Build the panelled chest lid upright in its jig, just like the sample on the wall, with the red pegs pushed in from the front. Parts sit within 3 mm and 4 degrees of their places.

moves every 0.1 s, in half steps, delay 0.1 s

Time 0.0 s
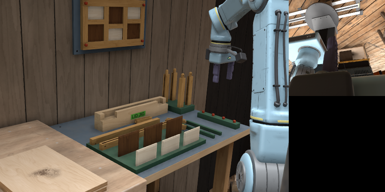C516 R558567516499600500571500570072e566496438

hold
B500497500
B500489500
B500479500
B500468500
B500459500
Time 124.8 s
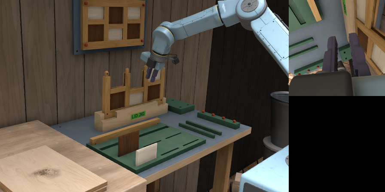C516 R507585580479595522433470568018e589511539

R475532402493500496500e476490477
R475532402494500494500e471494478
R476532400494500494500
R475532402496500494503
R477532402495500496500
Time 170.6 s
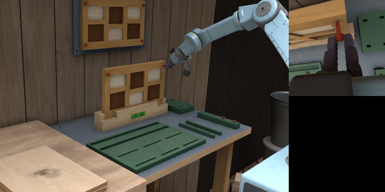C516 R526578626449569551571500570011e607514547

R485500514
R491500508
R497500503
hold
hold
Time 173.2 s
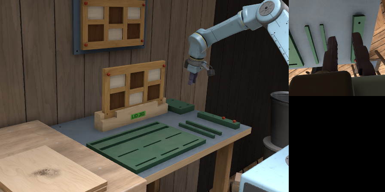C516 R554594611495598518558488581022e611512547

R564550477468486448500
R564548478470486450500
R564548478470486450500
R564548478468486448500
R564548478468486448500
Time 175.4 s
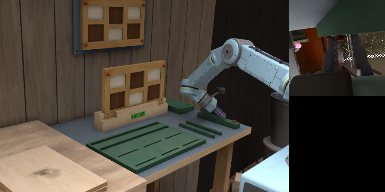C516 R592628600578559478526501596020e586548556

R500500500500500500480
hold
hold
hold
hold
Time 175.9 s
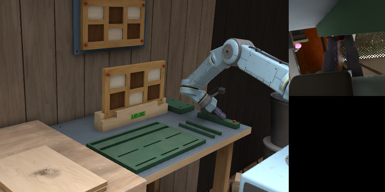C516 R592627600578559478526501596011e586548556

hold
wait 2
R502480501
R498458499
R487448494503502503500
R470454488506504508500
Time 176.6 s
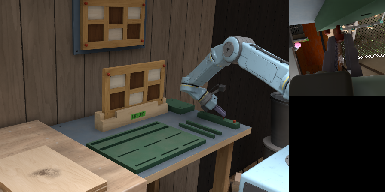C516 R592623600578559478526501596011e586544555

R440474479511506518500
R409492469516508528500e504464487
R398502465519510533500
R395502466520512536500
R396502464520512536500
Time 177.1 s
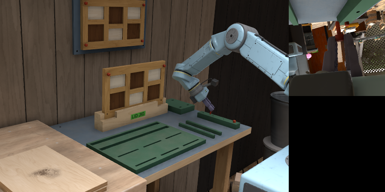C516 R574617594563575482533495594010e586534551

R396500464520510536500
R393500466522510536500
R393500468522512536500
R393500466521512538500e499480489
R393498466523510539500e497480489
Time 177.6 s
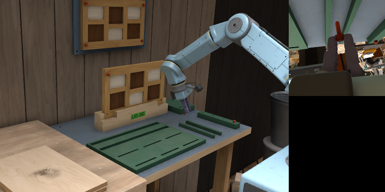C516 R545617584534594494545490589011e584526547

R395498468523510539500
R391498467521512538500
R393498468521512538500
R395498466522510536500
R395496466522510536500
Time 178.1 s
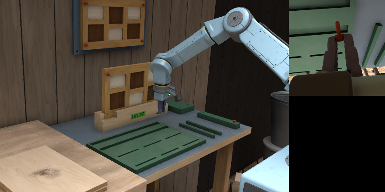C516 R516616575499599512558491581011e580522542

R395494466522510536500e453494462
R395494468520510536500
R393494468521510534500
R397496473519510531500
R402500479518508529500
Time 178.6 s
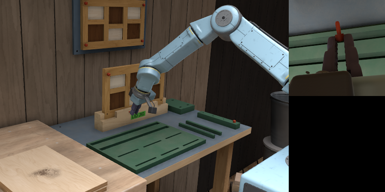C516 R487615565470590532568497573011e566520530

R426510501513504519500
R452516518506502508500
R477512520
hold
hold
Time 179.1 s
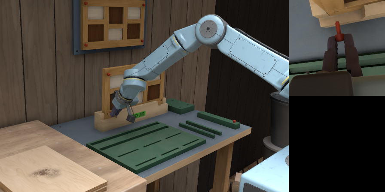C516 R470617565459581541571501570011e554528523

hold
hold
hold
R496514505503500503500
R493524510506500506500
R491520510
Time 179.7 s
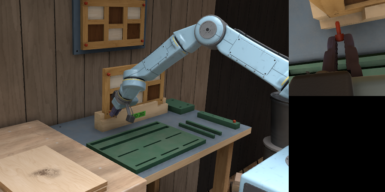C516 R469618566458580542571501570011e553528522

R491506508
R490500511
R485500514
R484500516
R487500515
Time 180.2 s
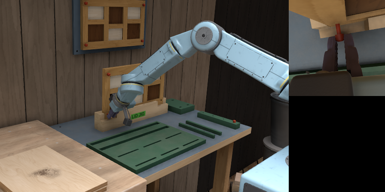C516 R466620569456579543571501570011e551533523

R491500510
R497500503
hold
hold
R500500500500500500510
R500500500500500500508
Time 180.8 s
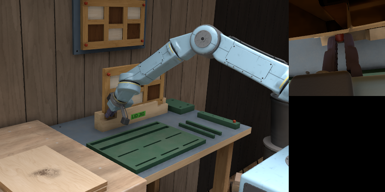C516 R464620571456579543571501570011e551535524

hold
hold
hold
R501500496
R505500491498500499500
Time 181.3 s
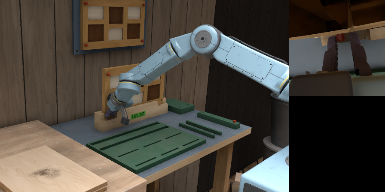C516 R464620571456579543571501570019e551535524

R512500483497500497500
R518500489497502495500
R519500506
R513502517498500499500
R501502517
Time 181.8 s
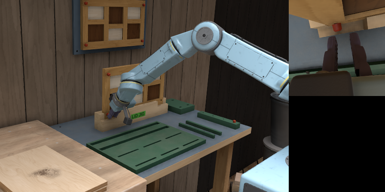C516 R468620569459581542572500570019e552533524

R493500510
hold
hold
hold
R500500500
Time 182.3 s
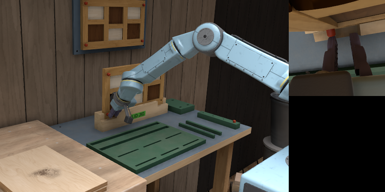C516 R468620571459581541571501570019e553534526

R504500495
R519490479e507468490
R539478464
R569476470494500494500
R592486483484500484500
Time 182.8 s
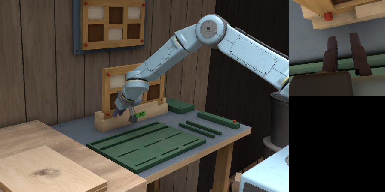C516 R474617566459581541571501570019e554527523

R607498507478500478500
R608506518473500474500
R610510523469500471500
R610510525469498471503e580512566
R610510523469498471500e572516557
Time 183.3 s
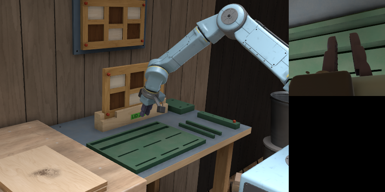C516 R503617569479595522572500570019e574519536

R614510524467500471500e565516546
R612508523467500471500e555518539
R612508523468500469500e546520534
R610506523468500469500e537522529
R612504523468500469500
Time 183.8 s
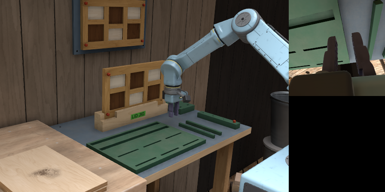C516 R533619576506600494572500570022e590523548

R614506524467500471500
R610506523467500471500
R610504523468498469500
R612502523468498469500
R612502525467500471500e515542524
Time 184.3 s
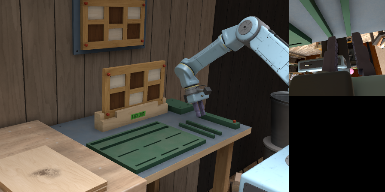C516 R564620582534588466571500570022e597529554

R610502525469500471500e515546524
R610502525471500472500
R604502523473500474500
R586502519476500477503
R562500516482500484503
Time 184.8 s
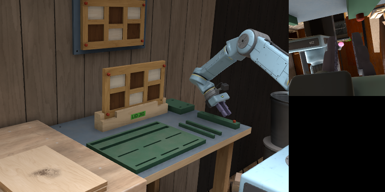C516 R593621589553565446571500570022e600540559

R531500508
R512500502497500497500
hold
hold
hold
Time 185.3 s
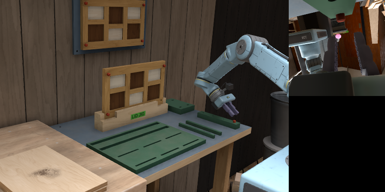C516 R599621591556559442572501570025e600545560

hold
R505522497500500500497
R510540495500500500495
R511534499
R506516502
R502506501
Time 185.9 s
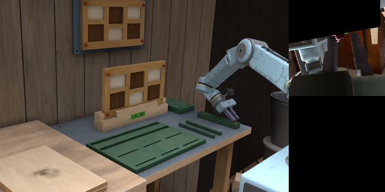C516 R601627590556558442572501570020e601548561

hold
hold
R499500502500500500480
hold
R500500500
hold
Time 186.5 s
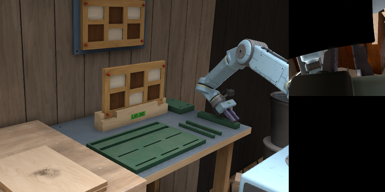C516 R601627591556558442572501570020e601549562

hold
hold
hold
hold
hold
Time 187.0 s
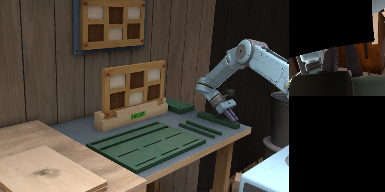C516 R601627590556558442572501570011e601549562

hold
R500480500
R497458501502500501500
R488448505506500506500
R474454510511500512500e512456489
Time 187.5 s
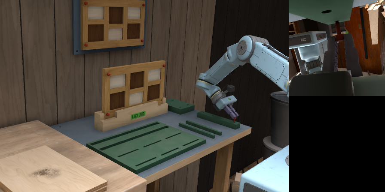C516 R600622591556560442572500570011e601545561

R449474521524500523500e518460491
R425494531535500534500e520464492
R415502536540500540500e521466492
R414502538542500541500e523468493
R417502536542500541500
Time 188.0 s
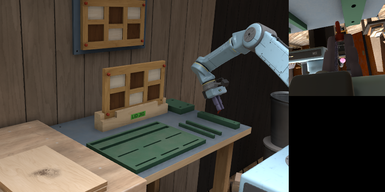C516 R583617598536586463571501570011e605535558

R418502534542500541500
R417498536542502541500
R417498536542502541500
R416496538542500541500
R417496536542500541500
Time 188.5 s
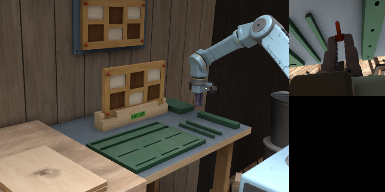C516 R560617607500600500571500570011e610528556

R414494538541500543500e511494499
R414494538542500541500e498500499
R414496540540500538500
R416500538533500534500
R433508539522500522500
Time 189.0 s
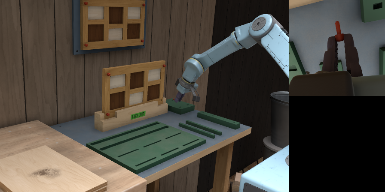C516 R537615618465587535571500570011e609527556

R455516534511500510500
R479512520
R496506507
hold
hold
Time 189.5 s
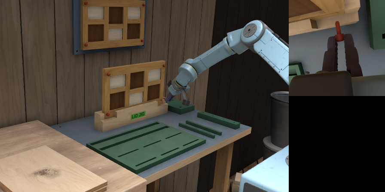C516 R528617623459581541571500570011e602533557

hold
hold
R494512504501500503500
R491524508504498506500
R491518510
R493506510
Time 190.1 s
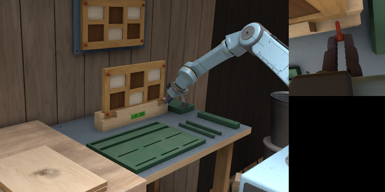C516 R527620624457580542571501571011e601535557

R490500511
R487500515
R484500516
R487500515
R491500508
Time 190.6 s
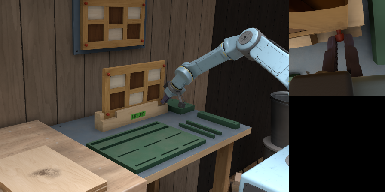C516 R524620628457579543571501571011e600540559

R497500503
hold
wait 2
R500500500500500500510
R500500500500500500508
hold
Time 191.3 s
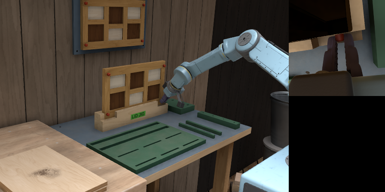C516 R523620629457579543571501571011e599541559

hold
hold
R501500498
R502500494
R508500488499500497500
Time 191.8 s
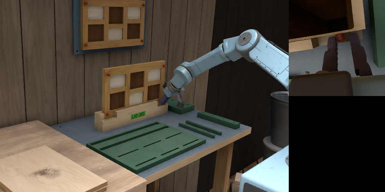C516 R523620629457579543571501571019e599541559

R516500484497502497500
R520500496497502497500
R519500512
R507500519
R494500513
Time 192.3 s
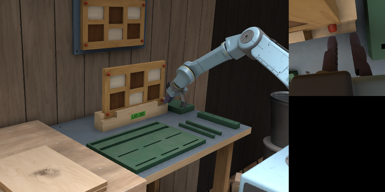C516 R527620628459581542571500570019e601539559

R492502506
hold
hold
hold
hold
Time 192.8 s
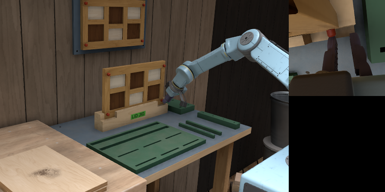C516 R526620629459581541571500570019e601541559

R500500500
R504498495
R516492484
R528480471
R534458465501500503500
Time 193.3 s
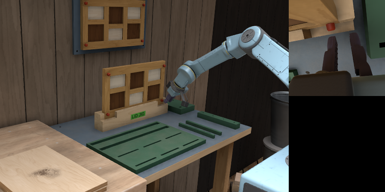C516 R529619627459581542571500570019e602538559

R531436468503500503500e535426476
R516418484506500506500
R500410500508500509500
R491406508508500509500
R491406510508500509500
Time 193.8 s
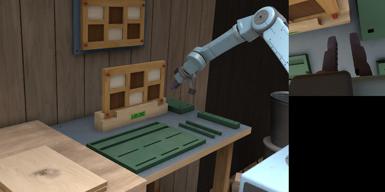C516 R533599622454576546571501570019e609520552

R490408511510500509500
R485416514508498509500
R479446520505498504500
R476480528503500503500
R477496520
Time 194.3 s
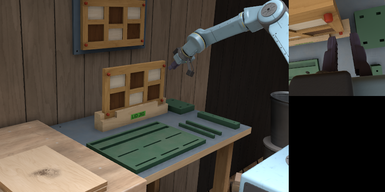C516 R529579627449570550571500571019e612514549

R487500513
R493498510
R493500508
R494500504
hold
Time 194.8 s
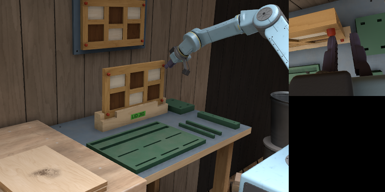C516 R526578630449569551571501570019e610519551

hold
hold
R503500499
R503500497
R503500497
R506500494
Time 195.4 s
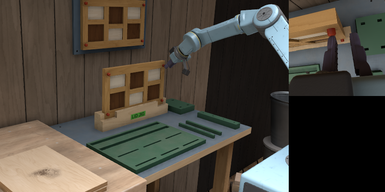C516 R526578630449569551571501570019e610518551

R521498480
R529494461
R504492440e500450462
R468496424e465450453
R439500422
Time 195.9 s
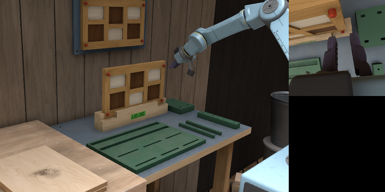C516 R530577621449569551571501570019e612510546

R427500426
R422502429
R420500428
R420500428
R421502431
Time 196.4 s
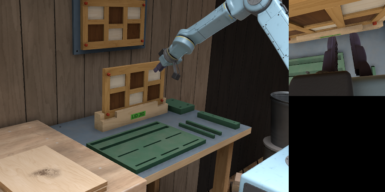C516 R510577600449569551571501570019e591501531

R420502428e434498451
R422500429e441502456
R423502431e441506454
R420502428e443510456
R421502431e448514460
